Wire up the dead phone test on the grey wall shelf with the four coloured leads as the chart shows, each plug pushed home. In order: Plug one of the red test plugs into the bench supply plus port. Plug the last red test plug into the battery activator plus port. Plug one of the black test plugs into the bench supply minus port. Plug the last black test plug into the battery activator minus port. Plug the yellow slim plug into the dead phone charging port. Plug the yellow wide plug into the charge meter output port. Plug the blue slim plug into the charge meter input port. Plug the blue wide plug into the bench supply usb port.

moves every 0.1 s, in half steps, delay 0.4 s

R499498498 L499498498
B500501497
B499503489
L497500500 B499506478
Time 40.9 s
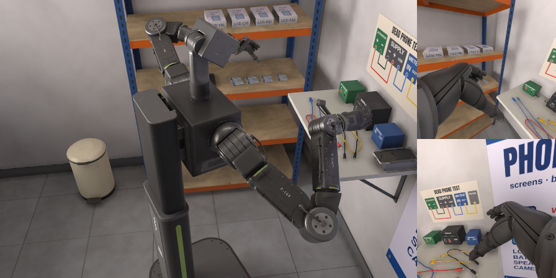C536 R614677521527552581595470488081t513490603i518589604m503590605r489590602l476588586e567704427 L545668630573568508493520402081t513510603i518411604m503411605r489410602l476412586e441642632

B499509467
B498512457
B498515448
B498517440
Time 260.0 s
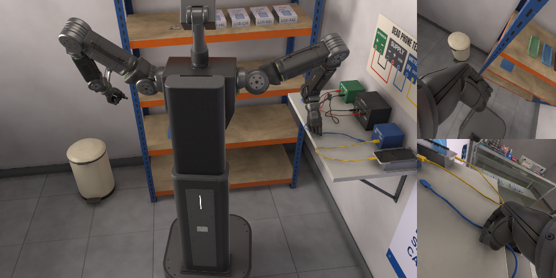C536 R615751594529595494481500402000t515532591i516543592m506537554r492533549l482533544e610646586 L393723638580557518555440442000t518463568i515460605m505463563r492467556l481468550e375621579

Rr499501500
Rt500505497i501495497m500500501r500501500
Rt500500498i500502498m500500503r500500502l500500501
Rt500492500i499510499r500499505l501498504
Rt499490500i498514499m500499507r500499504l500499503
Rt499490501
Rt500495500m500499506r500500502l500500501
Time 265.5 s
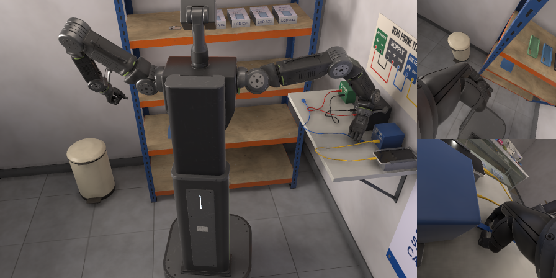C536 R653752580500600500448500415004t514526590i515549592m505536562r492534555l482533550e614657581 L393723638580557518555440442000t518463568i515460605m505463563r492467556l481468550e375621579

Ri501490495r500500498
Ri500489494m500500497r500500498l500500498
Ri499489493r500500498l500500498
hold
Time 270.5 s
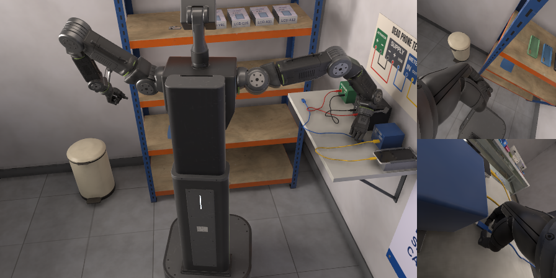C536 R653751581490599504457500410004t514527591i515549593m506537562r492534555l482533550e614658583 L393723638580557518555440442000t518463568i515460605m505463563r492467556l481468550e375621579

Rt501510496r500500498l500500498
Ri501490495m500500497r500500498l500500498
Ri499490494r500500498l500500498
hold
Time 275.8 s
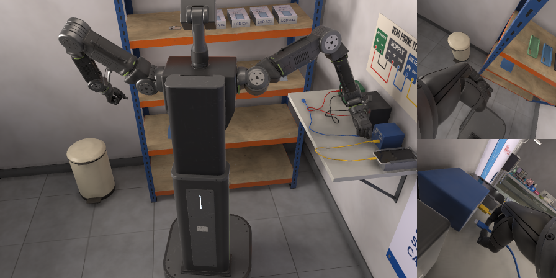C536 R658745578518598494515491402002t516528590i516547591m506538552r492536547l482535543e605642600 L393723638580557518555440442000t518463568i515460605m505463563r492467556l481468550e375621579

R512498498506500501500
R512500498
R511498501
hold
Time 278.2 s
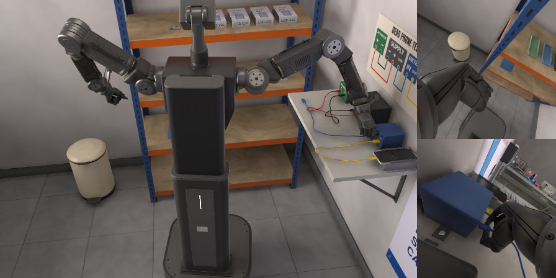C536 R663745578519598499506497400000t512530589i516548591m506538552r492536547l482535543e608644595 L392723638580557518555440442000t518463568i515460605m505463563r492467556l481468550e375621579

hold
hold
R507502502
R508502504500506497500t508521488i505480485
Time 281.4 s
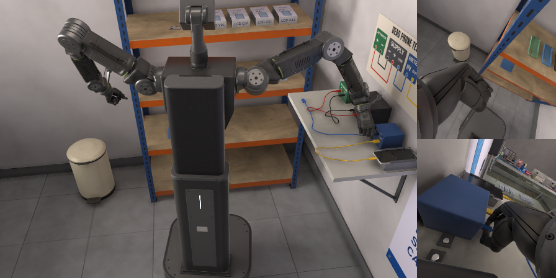C536 R664745579526596495489498401000t513531589i515548591m506538552r492536547l482535543e608647596 L392723638580557518555440442000t518463568i515460605m505463563r492467556l481468550e375621579

R509500498501490504500
R508500501500506500500
R508502501500518497500
R508502501500518497500
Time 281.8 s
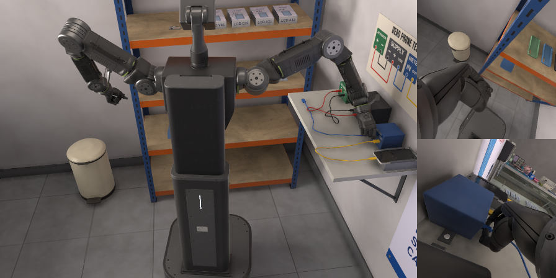C536 R665745579524597498503497400000t514530589i515548591m506538552r492536547l482535543e608645596 L392723638580557518555440442000t518463568i515460605m505463563r492467556l481468550e375621579

hold
hold
hold
R504500499t506517491i504482487
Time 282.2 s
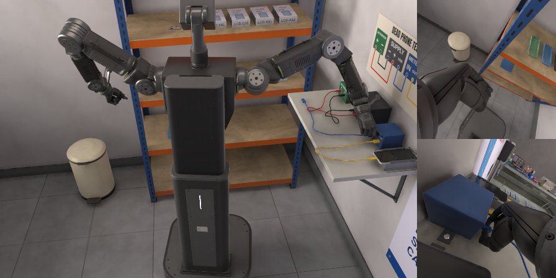C536 R665745579524597497500497400000t514530589i515547591m506538552r492536547l482535543e608645596 L392723638580557518555440442000t518463568i515460605m505463563r492467556l481468550e375621579

R502500499500500500500t502506498i501493497
R502500499t500499500i500500501
R500498500t500499500i500501500
R496490498t500499499i500501499
R490478497500498500500t501498500i500502499
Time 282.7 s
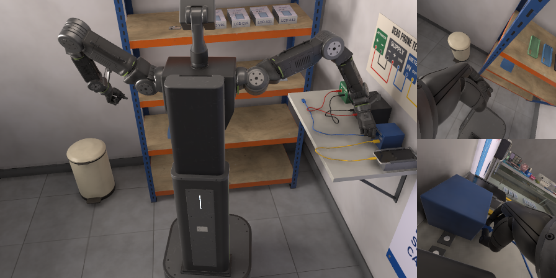C536 R665745579525597497497497400000t514530589i515547591m506538552r492536547l482535543e608646596 L392723638580557518555440442000t518463568i515460605m505463563r492467556l481468550e375621579

R476466496500494497500t500495501i499506499m500500502r500499501l500499501
R464462493502488496500t500494501i499507499m500499505
R454462491502484493500t500497501i499505500r500498505l500498504
R453468489503484495500m500500505r500499504l500499503
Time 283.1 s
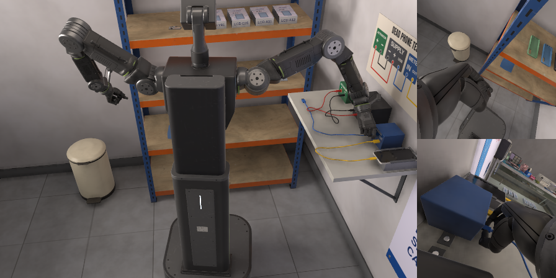C536 R664744579525597497497497400004t513527590i515550592m506538552r492536547l482535543e608645596 L393723638580557518555440442000t518463568i515460605m505463563r492467556l481468550e375621579

R460476491503486495500m500500505l501499505e465462533
R469484494503490498500r500501503e473474527
R482490497502494499500m500499503r500500503l501500503
hold
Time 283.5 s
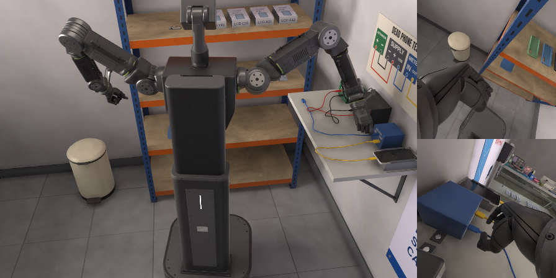C536 R659738578528596500504498400012t514523591i514556591m506537557r492534550l481534545e603637599 L393723638580557518555440442000t518463568i515460605m505463563r492467556l481468550e375621579

Rr500500502l500500501
Rr500500501
Rm500500501r500500501
hold
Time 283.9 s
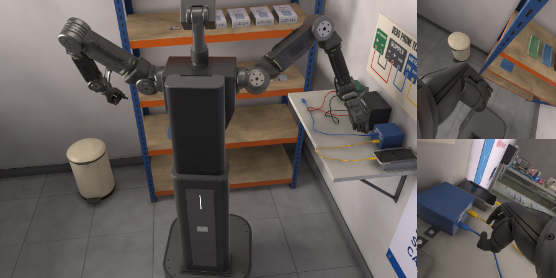C536 R654735578530595503510500401011t514523591i514556591m506537561r492534554l482533549e598632604 L393723639580557518555440442000t518463568i515460605m505463563r492467556l481468550e375621579

R497498505499496498500t501499500i500501500
R489496519498488497500
R478492540498478494500t500499500e472490538
R466488560497470492500e461484544
R457486575495462491500e456478541
R452486581494458489500e464474519
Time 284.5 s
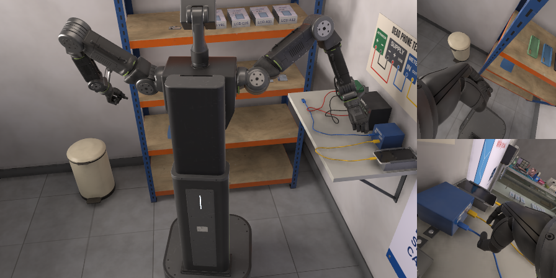C536 R654735578530595503511500401011t514523591i514556591m506536563r492534555l482533550e597631604 L393723638580557518555440442000t518463568i515460605m505463563r492467556l481468550e375621579

R451486586494456489500e478470495
R452486587496454488500e488472482
R454486590496452488500e493478482
R454486590496452488500e501484482
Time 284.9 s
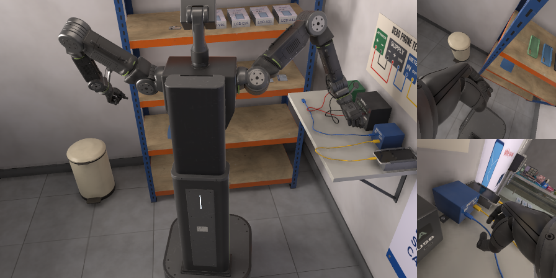C536 R649733587533594505526496404012t514522591i514557591m506536563r492534555l482533550e591629612 L393723639580557518555440442000t518463568i515460605m505463563r492467556l481468550e375621579

R453488591495454491500e508492478
R453490589493454495500e516498475
R455494587490454500500e522504473
R458500582487454506500e526510472
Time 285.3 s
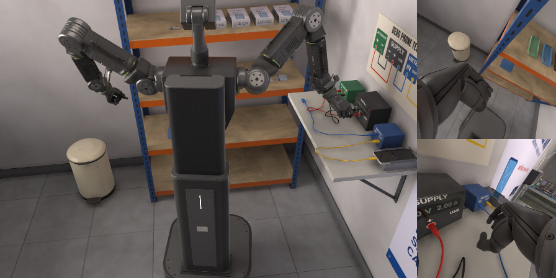C536 R641731603537592511551490414012t514522591i514557591m506536563r492534555l482533550e588624611 L393723638580557518555440442000t518463568i515460605m505463563r492467556l481468550e375621579

R460506578486456511500e532518469
R463510576484458515500e536524471
R465510574484460518500e539528472
R466512573482460519500e538536474
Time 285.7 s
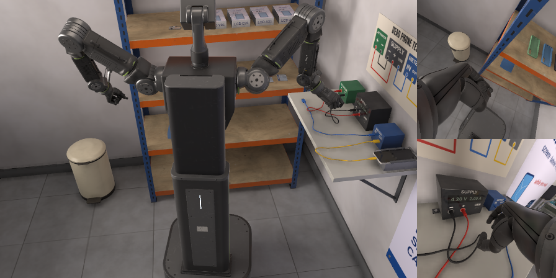C536 R632729619537591517572484432012t514522591i514557591m506536563r492534555l482533550e590624607 L393723639580557518555440442000t518463568i515460605m505463563r492467556l481468550e375621579

R465514571481460521500e530534486
R465514571481460521500
R466514573481460521500
R465516574482460519500e504524525
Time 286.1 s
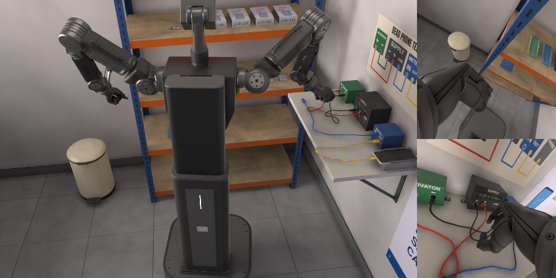C536 R625730633525595516588484454012t514522591i514557591m506536563r492534555l482533550e595627602 L393723639580557518555440442000t518463568i515460605m505463563r492467556l481468550e375621579

R463522573482462517500e508534527
R464534570486466514500
R469538561490472510500
R477536544495480507500
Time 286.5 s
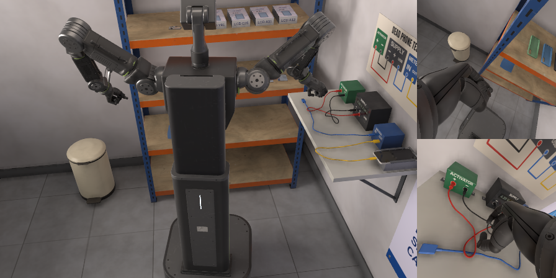C536 R619733646511599509597491478012t514522591i514557591m506536563r492534555l482533550e598632603 L393723638580557518555440442000t518463568i515460605m505463563r492467556l481468550e375621579

R486526527498488504500
R493514511
hold
hold
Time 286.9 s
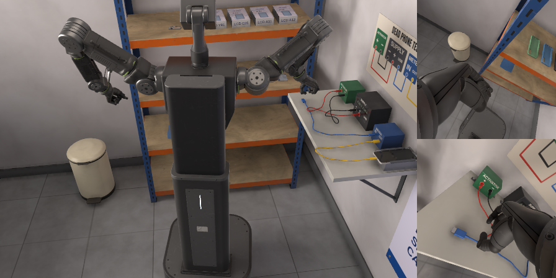C536 R613738658502600501600498499012t514522591i514557591m506536563r492534555l482533550e598638610 L393723638580557518555440442000t518463568i515460605m505463563r492467556l481468550e375621579

hold
hold
R500518500501500502500
R500536500501498502500
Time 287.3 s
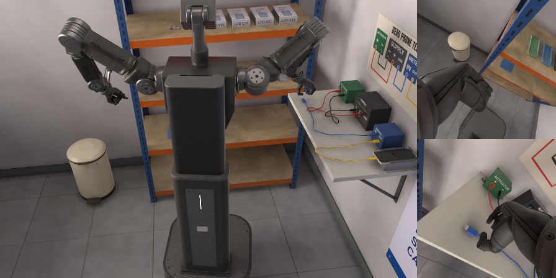C536 R611741662501600500600499504012t514522591i514557591m506536563r492534555l482533550e597640613 L393723639580557518555440442000t518463568i515460605m505463563r492467556l481468550e375621579

R500548500
R500548500
R499540498
R499530498
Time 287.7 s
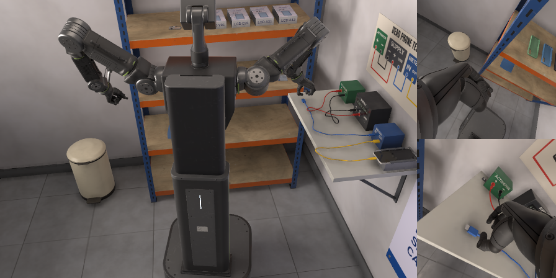C536 R611743662500600500600500504012t514522591i514557591m506536563r492534555l482533550e597640613 L393723638580557518555440442000t518463568i515460605m505463563r492467556l481468550e375621579

R499518498
R500508497
hold
hold
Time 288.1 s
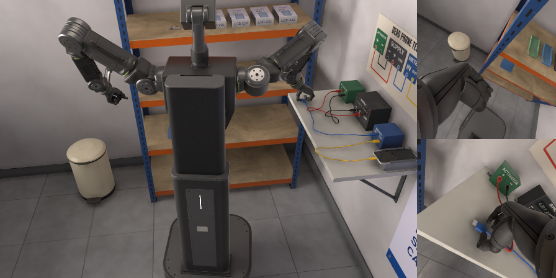C536 R611751662500600500600500505012t514522591i514557591m506536563r492534555l482533550e597646617 L393723639580557518555440442000t518463568i515460605m505463563r492467556l481468550e375621579

Rt500503500i500498501
Rt500505500i500496501
hold
Ri501495500
Ri501495500
Rt500499500i500500501
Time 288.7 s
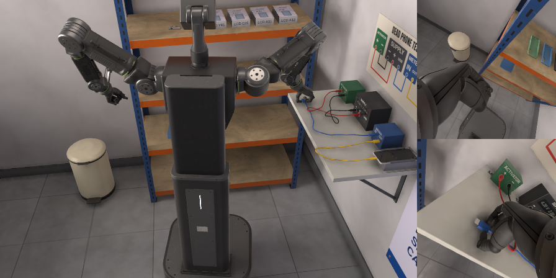C536 R610752662500600500600500505012t514522590i514557591m506536563r492534555l482533550e597647618 L393723638580557518555440442000t518463568i515460605m505463563r492467556l481468550e375621579

Rt501503498i501496498m500500499r500500499l500500499
Rt502509495i502490495m500500497r500500497l500500498
Rt502515492i502486492l501500498
Rm500500497l501500498
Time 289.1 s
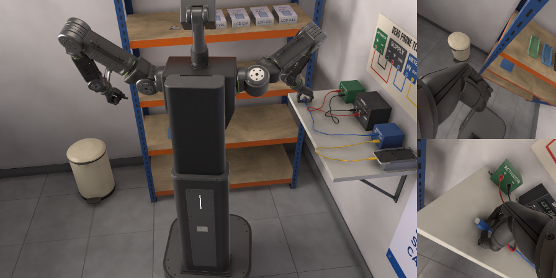C536 R611752662500600500600500505006t514526591i515553591m506536563r492534555l482533550e597647618 L393723638580557518555440442000t518463568i515460605m505463563r492467556l481468550e375621579

Rt501515492i500485492m500500497r500500498l501501498
Rt503516492r500500498l500500498
Rm500500497r500500498l500500498
Rr500500498l500500498
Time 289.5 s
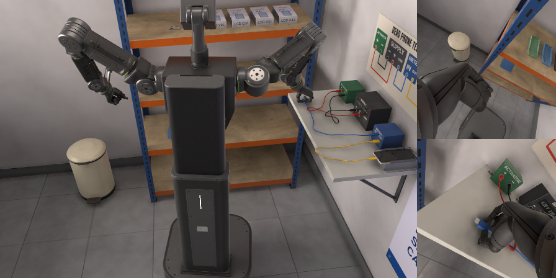C536 R610752662500600500600500505004t515527590i518551591m506536560r492534553l482533548e597647618 L393723638580557518555440442000t518463568i515460605m505463563r492467556l481468550e375621579

hold
Rt504516491m500500498r500500498l500501498
hold
R500492497
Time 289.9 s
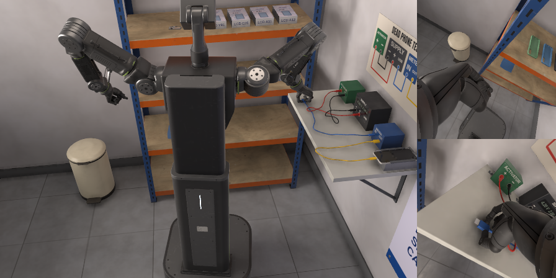C536 R610752662500600500600500505004t513527590i517551591m506536557r492534551l482533546e597647618 L392723638580557518555440442000t518463568i515460605m505463563r492467556l481468550e375621579

R500474497m500501498r500501499l500501499
R496454488
R485438468
R480432447500504500500
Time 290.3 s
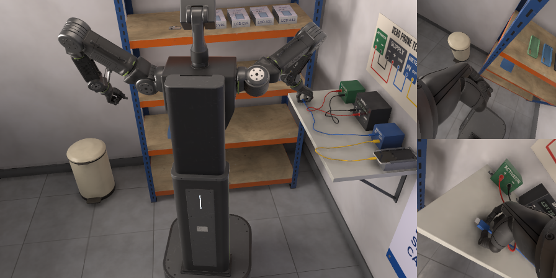C536 R610752662500600500600500505004t514527590i516551591m506537555r492534549l482534544e597647618 L393723638580557518555440442000t518463568i515460605m505463563r492467556l481468550e375621579

R483434424498510501500r499501499
R496442411498518501500
R512458403498528501500
R530470399497534500500
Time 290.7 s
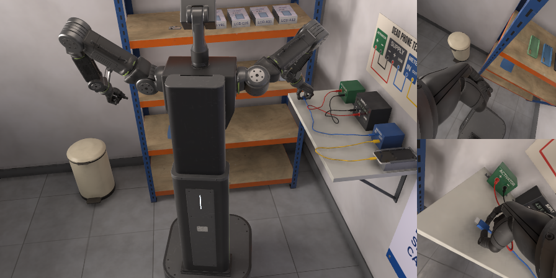C536 R610746661500600500600500505005t515527590i516551592m506537553r492535548l482535543e598642614 L393723639580557518555440442000t518463568i515460605m505463563r492467556l481468550e375621579

R539478398497538500500e508474433
R544482401499540498500e503474439
R545486405499542498500e499476447
R544490417500544497500
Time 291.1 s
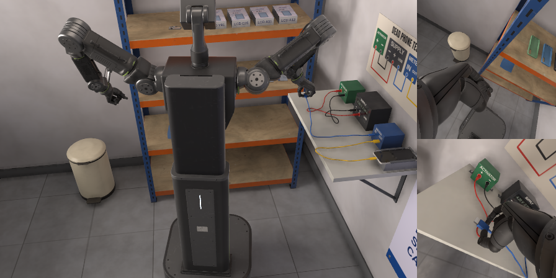C536 R608735647499600501600501496005t515527590i516551592m506538553r491536547l482535543e601634601 L393723638580557518555440442000t518463568i515460605m505463563r492467556l481468550e375621579

R542496431502544493500
R540500445505546491500
R539506456507546489500
R537508463508546488500
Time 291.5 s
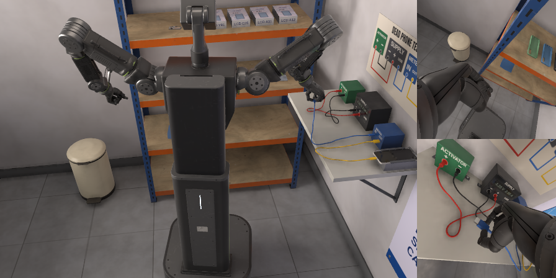C536 R615732630500600501596501473005t515527590i516551592m506538553r491536547l482535543e602630589 L393723638580557518555440442000t518463568i515460605m505463563r492467556l481468550e375621579

R535510467508546488500
R536508468507546487500
R536508468507544487500
R536510468508544488500
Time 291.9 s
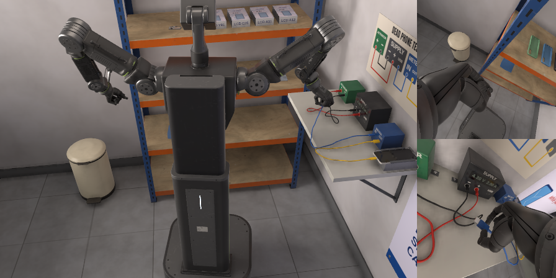C536 R622732620504600503586498449005t515527590i516551592m506538553r491536547l482535543e602629585 L393723638580557518555440442000t518463568i515460605m505463563r492467556l481468550e375621579

R535510467508544488500e507512502
R535510467508544488500e499504518
R533508468508546488500e497502522
R535508470508546488500
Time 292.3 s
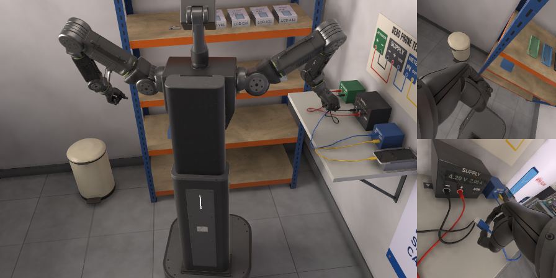C536 R629734615513599506568496427005t515527590i516551592m506538553r491536547l482535543e604632584 L393723638580557518555440442000t518463568i515460605m505463563r492467556l481468550e375621579

R536508471508544488500
R535508470508542488500
R532508472507538489500
R525506477505532491500
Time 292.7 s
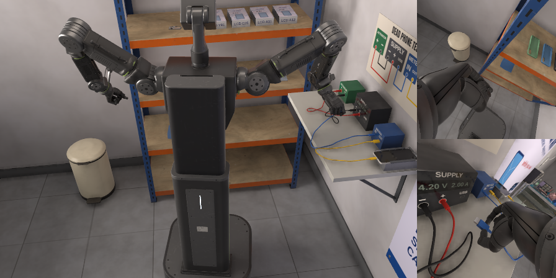C536 R635736609521598507546496411005t515527590i516551592m506538553r491536547l482535543e605634586 L393723638580557518555440442000t518463568i515460605m505463563r492467556l481468550e375621579

R518504483505524493500
R510502490503516495500
hold
hold
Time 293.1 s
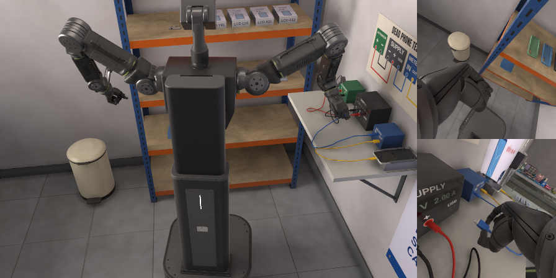C536 R642737604529596505522498402005t515527590i516551592m506538553r491536547l482535543e606636585 L393723638580557518555440442000t518463568i515460605m505463563r492467556l481468550e375621579

hold
hold
hold
hold
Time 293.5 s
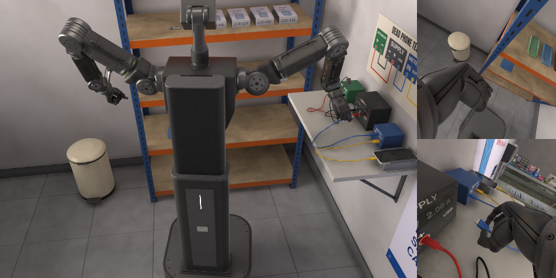C536 R644738602533594503510500401005t515527590i516551592m506538553r491536547l482535543e607638585 L393723638580557518555440442000t518463568i515460605m505463563r492467556l481468550e375621579

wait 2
R504504499501500507500
R507508499500498516500
R513512500499498524500
R516516500497498528500e512526498
R518518501498498532500e509526508
R520520502498498532500e510530515
R527518504498498530500e509534518
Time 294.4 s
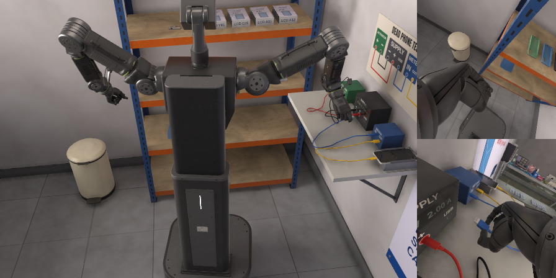C536 R645738602530595503510500401005t516527590i516551592m506538553r491536547l482535543e608639584 L393723638580557518555440442000t518463568i515460605m505463563r492467556l481468550e375621579

R533516507500498526500e511538520
R534512504501500517500e508532519
R531506503e505522516
R520502499
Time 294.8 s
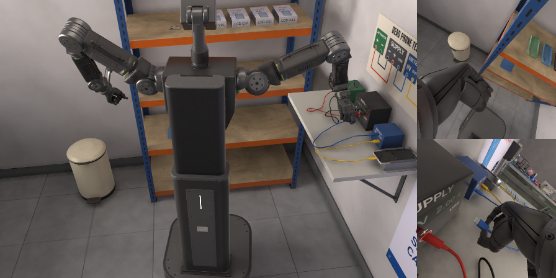C536 R647742603511599502511500401005t516527590i516551592m506538553r491536547l482535543e610644585 L393723638580557518555440442000t518463568i515460605m505463563r492467556l481468550e375621579

hold
hold
hold
hold
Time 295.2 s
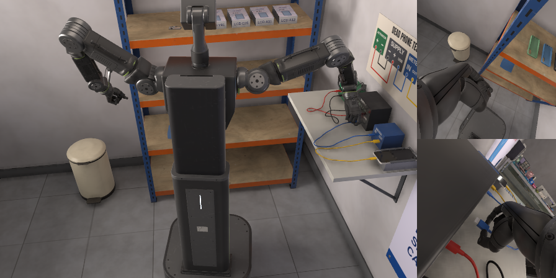C536 R653744604499600501511501401005t516527590i516551592m506538553r491536547l482535543e611649588 L393723638580557518555440442000t518463568i515460605m505463563r492467556l481468550e375621579

R508498501498498497500
R517496502496498495500e497504518
R521496501e497506525
R520498502e495504519
R516498500e498506514
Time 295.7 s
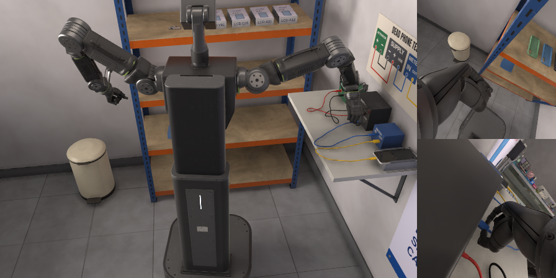C536 R654744604499600502512502401005t516527590i516551592m506538553r491536547l482535543e611650588 L393723638580557518555440442000t518463568i515460605m505463563r492467556l481468550e375621579

R513498500e501508507
hold
hold
R504500499t503515492i502485490
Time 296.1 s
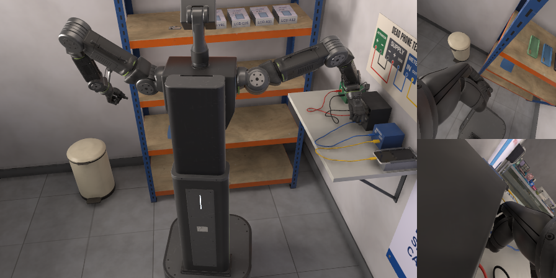C536 R657744604501600500512500401005t516527590i516551592m506538553r491536547l482535543e611651591 L393723639580557518555440442000t518463568i515460605m505463563r492467556l481468550e375621579

hold
hold
hold
hold
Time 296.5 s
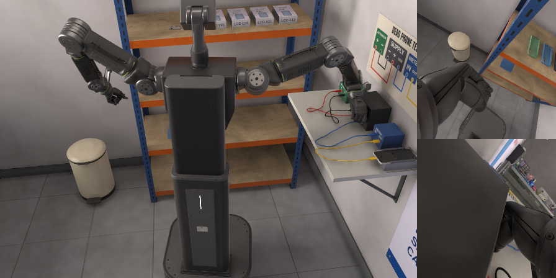C536 R658744604501600500512500401005t515527590i516551592m506538553r491536547l482535543e611652592 L393723638580557518555440442000t518463568i515460605m505463563r492467556l481468550e375621579

hold
hold
R504500499501504494500t503518490i503483488
R508500501501510492500t504521488i504481486
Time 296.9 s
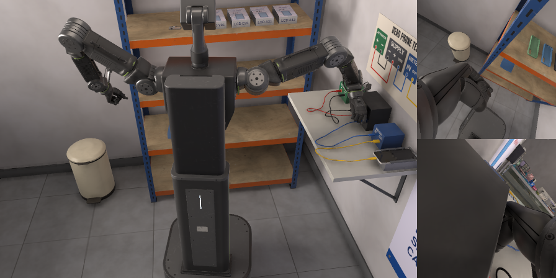C536 R659744604501600500512500401005t515527590i516551591m506538553r491536547l482535543e611652592 L393723638580557518555440442000t518463568i515460605m505463563r492467556l481468550e375621579

R510502503501518489500t503521487
R511502504503522488500t504522487i505479486
R510502503501514489500i505479485
R511500501501502492500
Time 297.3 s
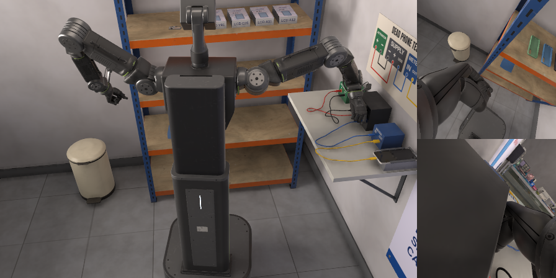C536 R659744604502600500512500401005t515527590i516551591m506538553r491536547l482535543e611652592 L393723638580557518555440442000t518463568i515460605m505463563r492467556l481468550e375621579

R513498497499484498500
R513496494499472506500
R513496494499472511500
R515498496500484513500
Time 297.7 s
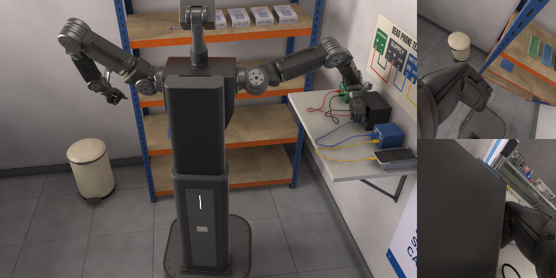C536 R659745605509600500502500400003t514528590i515551592m506538553r491536547l482535543e611653593 L392723638580557518555440442000t518463568i515460605m505463563r492467556l481468550e375621579

R514500502501502504500
R515500503502520499500
R514502504504526492500
R512502503503524490500
